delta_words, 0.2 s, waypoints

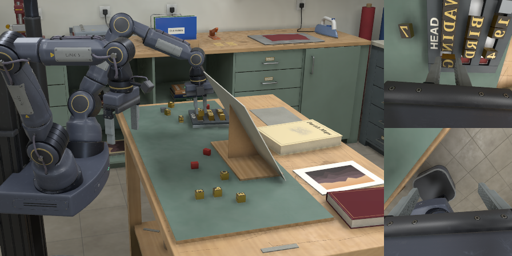R -188 493 1260, -1 100 0, -43 0 -90, 110. L 38 652 1913, 9 100 1, 99 -9 11, 23. Base. Camera 1587, 0 36 93, 100 0 0

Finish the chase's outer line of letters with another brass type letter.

R right 0 L left 1 down 11 near 1 close 23 B500500500
